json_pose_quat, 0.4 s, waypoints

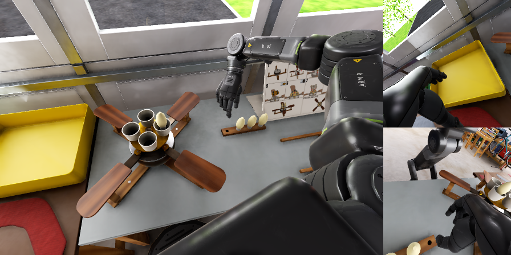R 383 -388 168, -21 -10 -97, -48 88 1, 29, tips 15 16 124, 15 77 125, 6 44 75, -10 40 66, -22 39 60. L 446 350 325, 0 0 -100, -100 0 0, 96, tips 15 12 123, 21 -106 124, 4 -106 125, -13 -107 122, -28 -104 102. Base. Head -28 52. Camera 60 -35 643, 54 -29 -79, -47 -88 0
{"right": {"position": [0.383, -0.388, 0.168], "rotation": [0.114, 0.246, -0.962, 0.025], "gripper": 0.029, "thumb": [0.015, 0.016, 0.124], "index": [0.015, 0.077, 0.125], "middle": [0.006, 0.044, 0.075], "ring": [-0.010, 0.040, 0.066], "little": [-0.022, 0.039, 0.060]}, "left": {"position": [0.446, 0.350, 0.325], "rotation": [0.001, 0.707, -0.707, 0.000], "gripper": 0.096, "thumb": [0.015, 0.012, 0.123], "index": [0.021, -0.106, 0.124], "middle": [0.004, -0.106, 0.125], "ring": [-0.013, -0.107, 0.122], "little": [-0.028, -0.104, 0.102]}, "base": [0.000, 0.000, 0.000], "head": [-0.488, 0.909]}

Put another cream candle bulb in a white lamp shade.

{"right": {"position": [0.377, -0.450, 0.130], "rotation": [0.119, 0.249, -0.961, 0.031], "middle": [0.006, 0.043, 0.074], "ring": [-0.010, 0.040, 0.068], "little": [-0.021, 0.039, 0.059]}, "base": [0.000, 0.000, -0.001], "head": [-0.486, 0.907]}
